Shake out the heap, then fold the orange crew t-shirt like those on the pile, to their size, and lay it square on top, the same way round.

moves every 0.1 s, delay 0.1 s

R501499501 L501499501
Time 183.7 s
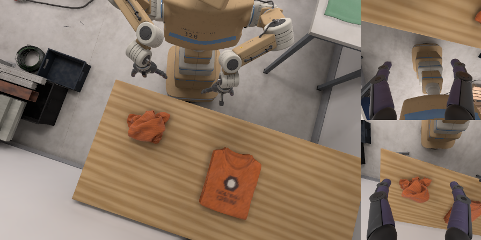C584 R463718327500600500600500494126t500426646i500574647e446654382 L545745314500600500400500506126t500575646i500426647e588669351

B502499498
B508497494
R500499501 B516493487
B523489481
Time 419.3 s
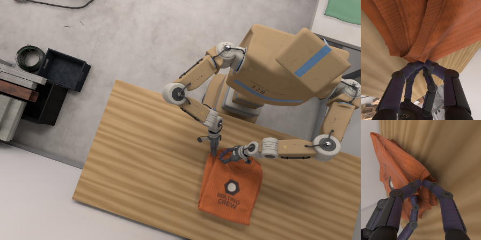C584 R545783236509569429491572569000t500494648i500510648e493705305 L557777232449584483457458420000t500515646i500498646e645699247

L506478493506497497500t500491497
L506478491507496497500
L507479491507496497500
L507479491507496496500
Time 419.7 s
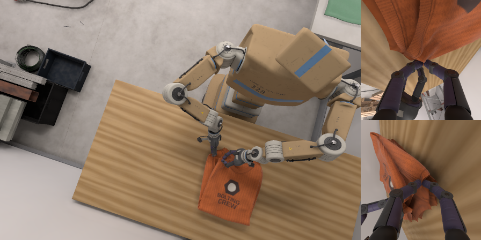C584 R545783236509569428491572569000t500494648i500510648e493705305 L559769229453587488460467414000t500514646i500497646e645694248

L507479491507497496500
L505485495505498498500
L503494499
hold
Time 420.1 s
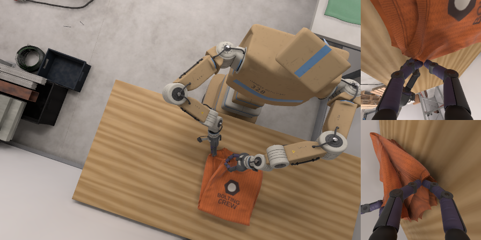C584 R545783236509569428491572569000t500494648i500510648e493705305 L560763226456590493462475411000t500514646i500497646e643692250

hold
hold
hold
hold
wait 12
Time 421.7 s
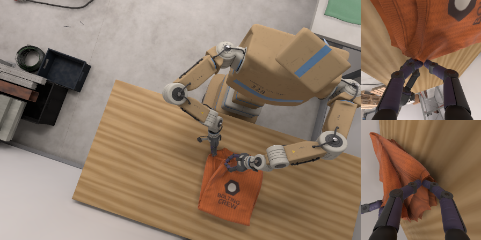C584 R545783236509569429491572569000t500494648i500510648e493705305 L560763226456590493462475411000t500514646i500497646e643692250

hold
hold
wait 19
R504497501 L505496498
R506496501 L507493495
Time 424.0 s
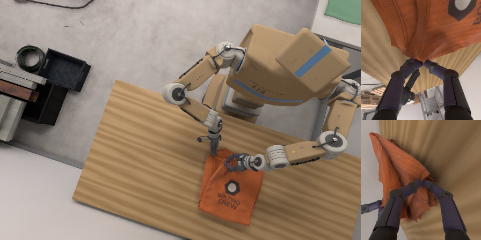C584 R545783236509569429491572569000t500494648i500510648e493705304 L560763226456590493462475411000t500514646i500497646e644691250

R508495500 L508492494
R508494500t500518490i500474487 L507493495499499500500
R508493500t500520489i500472485 L507493494
R508494501t500518490i500474487 L507493495
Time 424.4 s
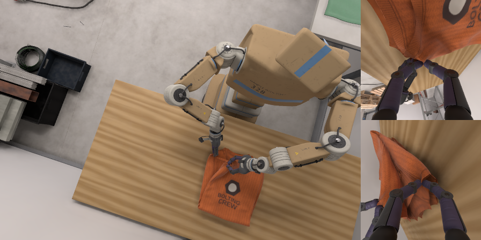C584 R547782236509570429491572569000t500494648i500510648e495703302 L563761223456590492463474411000t500514646i500497646e646690249

R511496500t500516492i500478489 L505495497
R513498499499500500500t500512495i500484493
R515498498498500500500
R515498498498500500500
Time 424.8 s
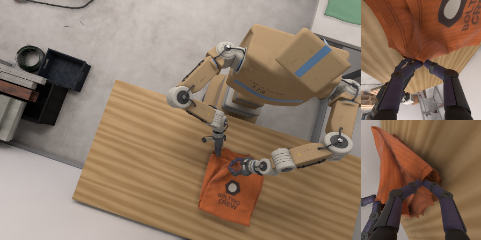C584 R552781235509569428491573568000t500494648i500510648e499703299 L564759222457590492463474411000t500514646i500497646e646689249

R515499498498500500500
R515499498498500500500i500483493
R514499498498500500500t500513494i500482492
R515499498498500500500t500514493i500480491
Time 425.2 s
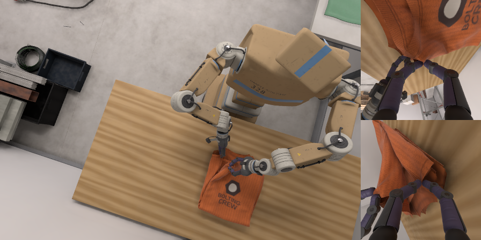C584 R557780234509567426491575566000t500494648i500510648e504703294 L564759222457590492463474411000t500514646i500497646e646689249

R515499498498500500500t500516492i500478489
R514499498498501500500t500518491i500475488e514502491
R509499500t500519490i500473486e510500494
R505499501499500500500t500521489i500471485e503501498
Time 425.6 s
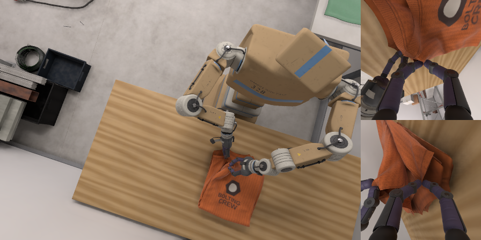C584 R563780233509565424492576564000t500494648i500510648e509703291 L564759222457590492463474411000t500514646i500497646e646689249

Re500501499
Rt500518490i500474487
Rt500520489i500472485
Rt500521489i500471485
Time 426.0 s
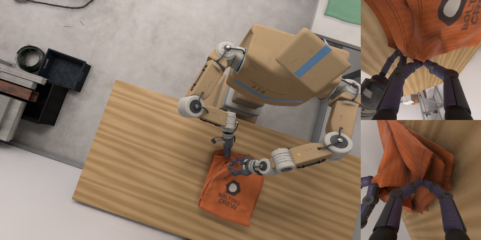C584 R563780233509565424492576564000t500494648i500510648e510703290 L564759222457590492463474411000t500514646i500497646e646689249

hold
R501499502
R502500504
R503501505
R503501505
R503500504500500499500
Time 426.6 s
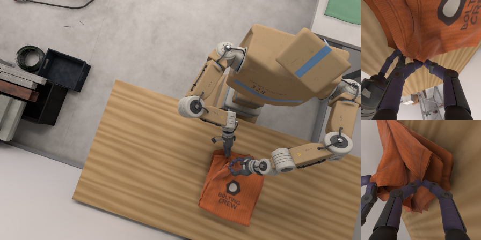C584 R563781234509564424492576564000t500494648i500510648e510703290 L564759222457590492463474411000t500514646i500497646e646689249

R502500503
Ri500472484
hold
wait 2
R501499501t500518490i500475486
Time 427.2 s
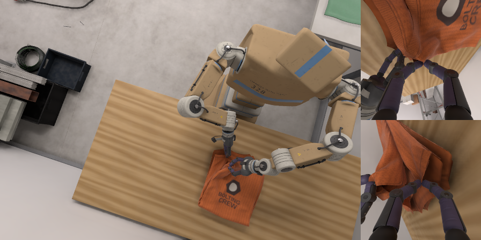C584 R564781234510565424493576564000t500494648i500510648e509704290 L564759222457590492463474411000t500514646i500497646e646689249

R501498501499500501500t500506495i500488493
Rt500492498i500503498
R501498501t500488499i500509499
Rt500487500i500511500
R501497502t500493500i500513501
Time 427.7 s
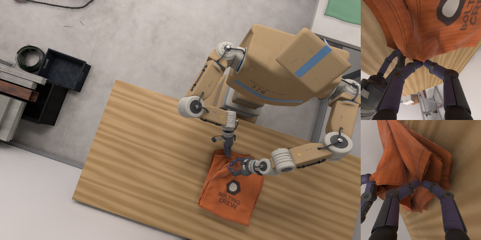C584 R564780234509564424492577564009t500484646i500510645e510703290 L564759222457590492463474411000t500514646i500497646e646689249

Rt500498500i500513502
R501498503t500501500i500513502
R499496509i500512502
R497494515i500511502
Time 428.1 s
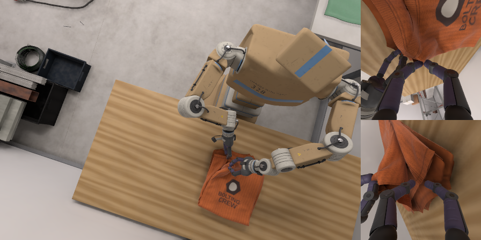C584 R563780235509564424492577564020t500481646i500517646e510702291 L564759222457590492463474411000t500514646i500497646e646689249

R496492517i500506501
R495491517i500502501
R487488517501500501500i500496500
R479486516503500501500i500494500
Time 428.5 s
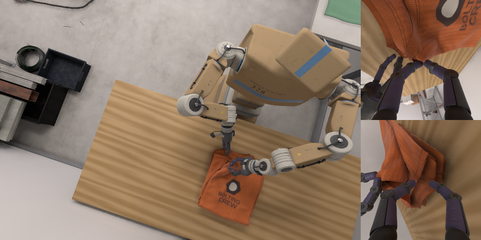C584 R561777242509564424492577564028t500481646i500525647e507699293 L564759222457590492463474411000t500514646i500497646e646689249

R474484516503500501500i500494499
R473484516503500500500e467490535
R474484515503500500500
R476485514503500501500
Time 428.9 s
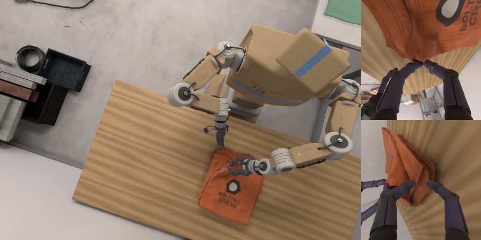C584 R549771249509567427492574567022t500481646i500519647e494694307 L564760222457590492463474411000t500514646i500497646e646690249

R486490509
R497496503501500500500
hold
hold
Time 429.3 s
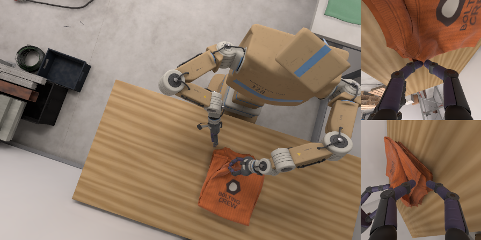C584 R544768251509569428491572568022t500481646i500519646e490693313 L564759222457590492463474411000t500514646i500497646e646690249

hold
L498502506
L495506511
R501498501 L494509514
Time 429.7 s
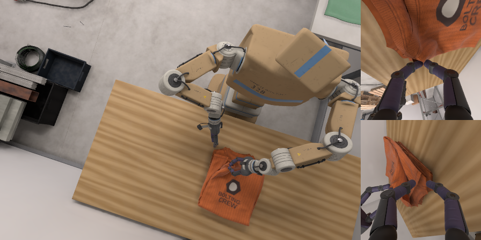C584 R544768251509569428491572568022t500481646i500519646e490693313 L563760223457590492463474411000t500514646i500497646e645690250

L494509513500501501500e495503502
L494509513e494504502
L495508513
L496511513497501501500
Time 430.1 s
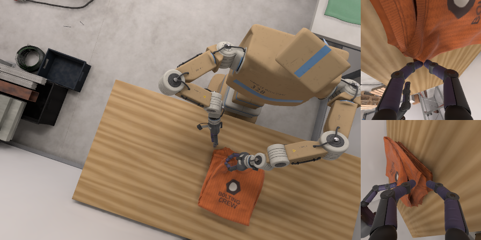C584 R543768251509569428491572568022t500481646i500519646e490693313 L560765228456589492462474411000t500514646i500497646e643692250

L497513512494503503500
L499513512493504504500
L499513511493504504500
L498513511493504504500
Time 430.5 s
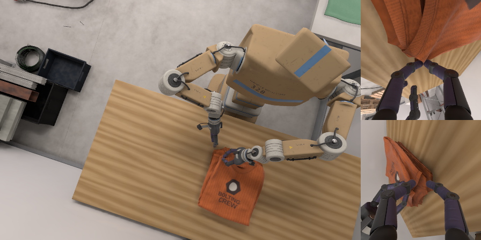C584 R543768251509569428491572568022t500481646i500519646e490693313 L558771233452587487460465415000t500514646i500497646e645694248

L498513511494504504500
L500512510494502503500
L502510508494501503500
L502509508495500503500
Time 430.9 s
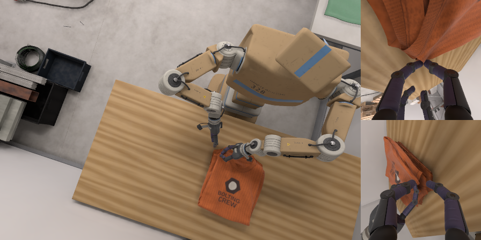C584 R543768251509569428491572568022t500481646i500519646e490693313 L557776237448583481458456421000t500514646i500497646e645697247

L502509507496500503500
L501509507495500502500
L502509507495500502500
L501505505497500502500
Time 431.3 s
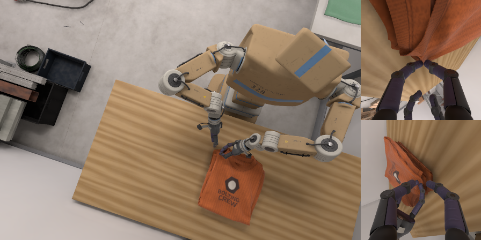C584 R543768251509569428491572568022t500481646i500519646e490693313 L557781239445580475460449424000t500514646i500497646e644700247

hold
hold
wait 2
Rt500497500i500502500
Rt500495500i500505500 L502498500t500494497i500506497
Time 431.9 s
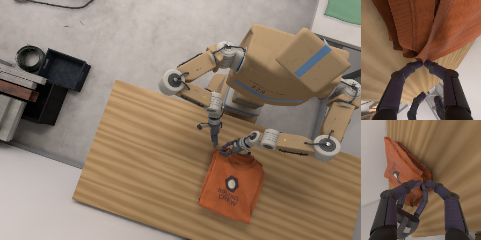C584 R543768251509569428491572568022t500480646i500519646e490693313 L557782240443578474460447425000t500514646i500497646e644701247

L501497500t500502499i500493500
L501497500t500508500i500482501
L501497500t500510500i500480501
L501497500i500484501
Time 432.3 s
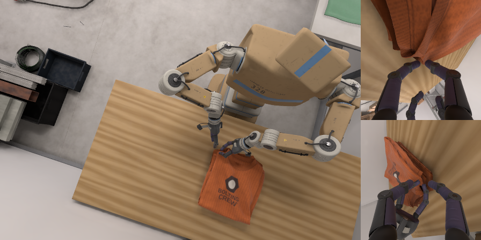C584 R543768251509569428491572568031t500476646i500524646e490693313 L557781240443578474460447425018t500521646i500486646e645700247

L501498500500500499500i500487501
L502497500i500490501
R500495501 L506492504i500492500
R499491501 L510486508i500495500
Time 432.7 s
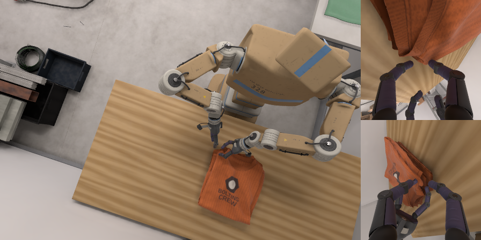C584 R543768251509569428491572568031t500476646i500524646e490693313 L558780240444579474460447425034t500524646i500473647e645699247

R499489502501500501500 L512483509i500501500
R501489501502500500500 L513483508i500504500
R508488496504501498500 L521484503498500499500e512483499
R515486491506502497500 L529484497495500498500i500503500
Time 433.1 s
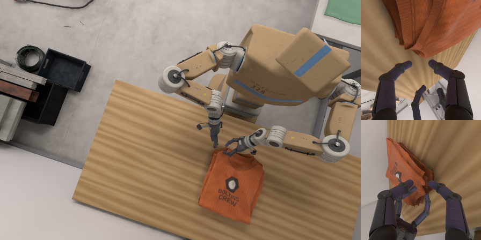C584 R544763251509571430492570571031t500476646i500524646e491689314 L564773243444579473460446426033t500525646i500475646e650693246

R519486489508502497500 L535484492494500497500
R520486488509502496500 L536485492494501496500
R519486489509502495500 L534485493494501496500
R518486489508502496500e516487491 L533484493494501496500
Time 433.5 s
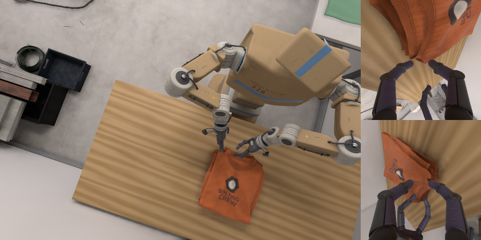C584 R551758246512579439499561579031t500476646i500524646e498682309 L578767239447578467457442431032t500525646i500476646e659685245

R518486489508502496500 L534484493494501496500
R520487488508502495500 L535487493494500497500
R526492486508503493500 L537494491493500498500e525491499
R534496484508503492500 L540502489492500498500e527498496
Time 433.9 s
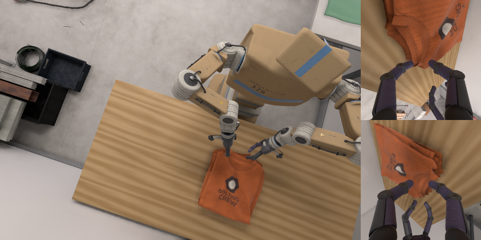C584 R560754240516584449506551586031t500476646i500524646e506678304 L593762235450577459454437438031t500525646i500476646e670679245

R537498483508503491500 L540507488492500499500e528505494
R538498482508504490500 L541508488492500499500e532508493
R536499482507504490500 L541507489492500499500e533510494
R536499483506503491500 L541508489492500499500e536515494
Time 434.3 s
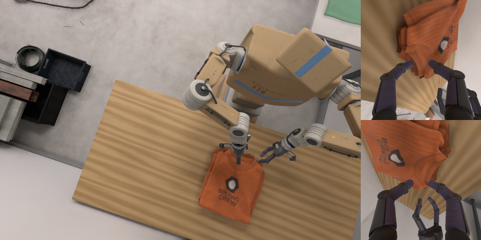C584 R576754232525587458517538591031t500476646i500524646e516680295 L611765229451572451453431446031t500525646i500476646e683681243

R533500486504502494500 L535511489494500500500
R528502489 L528514489
R526503490 L524516490
R524502490 L522515491
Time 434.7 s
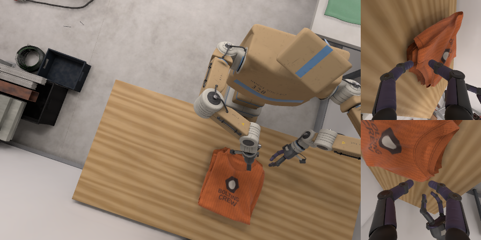C584 R589755227529588462521534592031t500476646i500524646e527683289 L624771224451569447453428449031t500525646i500476646e701692241

R515501495 L514509495
L505502499
hold
R498498501
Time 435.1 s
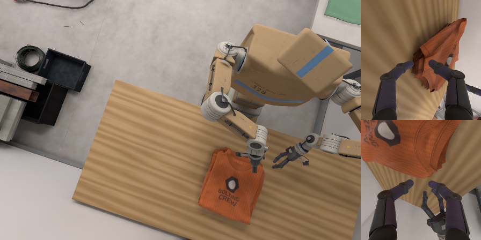C584 R593756225529587461521534592031t500476646i500524646e531683287 L628774222451569447453428449031t500525646i500476646e708698242

hold
hold
hold
hold
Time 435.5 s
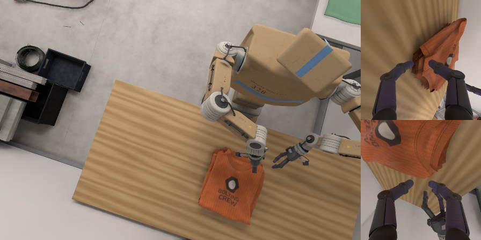C584 R593756225529587461521534592031t500476646i500524646e531683287 L628774222451569447453428449031t500525646i500476646e708698242

R498499502 L497498502
R497499502 L496498502
hold
hold
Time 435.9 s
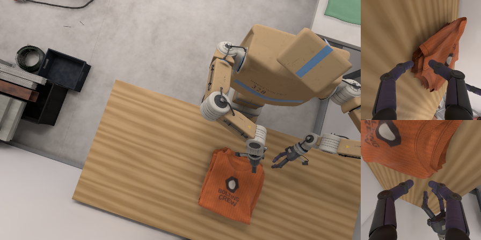C584 R592756225529587461521534592031t500476646i500524646e531683287 L627774223451569447453428449031t500525646i500476646e707697242

L499498502
hold
R500500502
R503508504497499500500 L499498501
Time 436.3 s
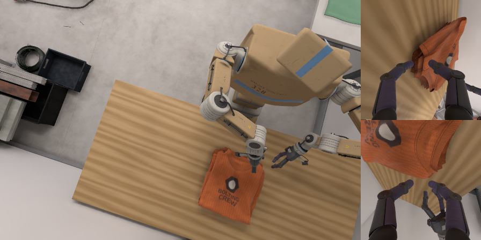C584 R592756225529587461521534592031t500476646i500524646e531683287 L627774223451569447453428449031t500525646i500476646e707697242

R508517506493498501500
R510521507491497501500
R511523507491497502500
R511522507491497501500
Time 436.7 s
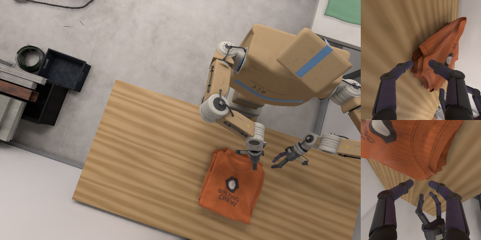C584 R597765227529583453516544588031t500476646i500524646e531688285 L627774223451569447453428449031t500525646i500476646e707697242

R511522507491497501500e506513494
R511522507491497501500
R511522507491497501500
R508520505
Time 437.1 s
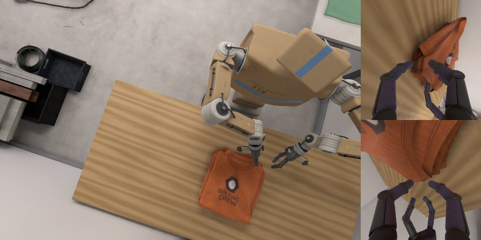C584 R602775229530577444512556582031t500476646i500524646e534694282 L627774223451569447453428449031t500525646i500476646e707697242

R504517502498500500500
R502515499499500500500
R502515499
R501510497
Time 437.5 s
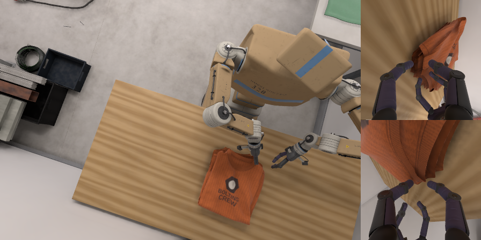C584 R603781229530576442511557581026t500476646i500519644e536700281 L627774223451569447453428449031t500525646i500476646e707697242

R501505495i500506503
R501502493i500509504
R501501492i500511504
R501501492i500512504
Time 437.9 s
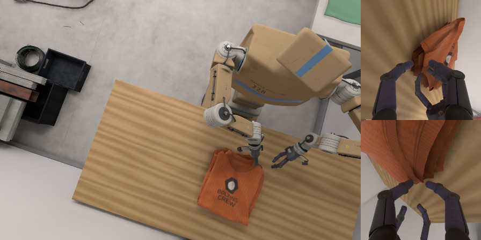C584 R604782226530576443511557581025t500476646i500518645e537701280 L627774223451569447453428449031t500525646i500476646e707697242

R501501493i500512504
R501501493i500513504
R501500492
R501500492i500512504
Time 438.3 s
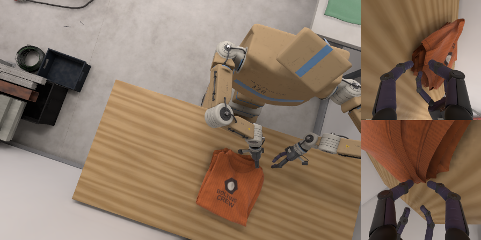C584 R605782223530576443511557582030t500476646i500522646e538701280 L627774223451569447453428449031t500525646i500476646e707697242

R501500492i500511503
R501500492i500511503
R501501492
R500501495
